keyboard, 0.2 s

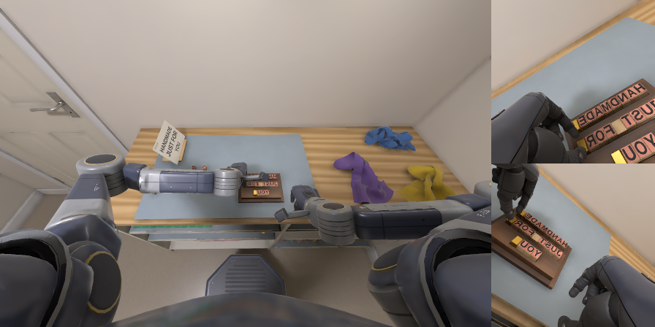R 169 553 211, 0 100 0, -1 0 100, 16, tips 15 25 124, 15 69 125, 7 44 75, -10 40 66, -21 39 60. L -2 589 328, 17 99 0, 0 0 -100, 5, tips 15 -33 124, 15 -61 125, 6 -44 73, -10 -40 65, -21 -39 59. Base. Head 0 54. Camera 663, 0 82 58, 100 0 0

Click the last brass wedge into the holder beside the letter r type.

L> r1 thumb -1 1 0 middle 0 0 1 ring 0 -1 2 little 0 0 1
